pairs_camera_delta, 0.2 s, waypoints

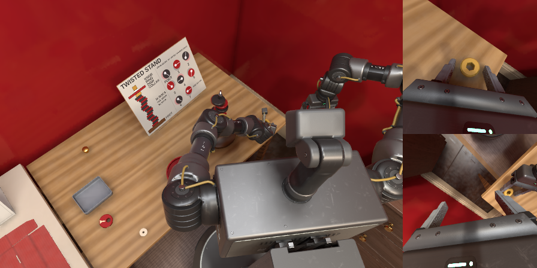R 494 -87 1240, 1 51 86, -99 10 -5, 110. L 319 -56 1416, 27 -25 93, 93 31 -19, 64. Base. Camera 1210, -1 -51 -86

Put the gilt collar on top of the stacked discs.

R: position x=-1 y=+0 z=+0 | L: position x=+1 y=+0 z=-1 rotation rx=+0.0 ry=-0.2 rz=-0.4 grip=-40 | base forward=+1 left=+0 turn_left=+0.0
